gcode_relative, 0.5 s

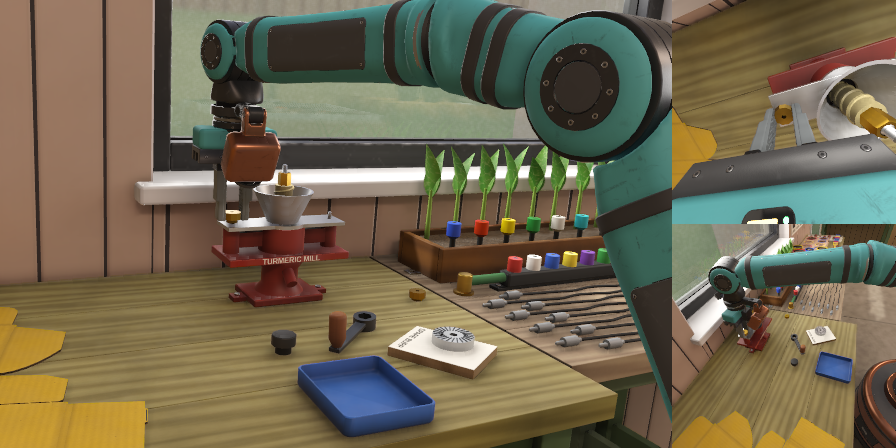R 842 327 135, 0 0 -100, 7 -100 0, 23. Camera -184 552 372, 91 -34 -23, -34 -94 7

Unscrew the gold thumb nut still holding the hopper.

G91 G1 X0.0 Y0.0 Z0.0 A0.0 B0.0 C0.2 S0.0
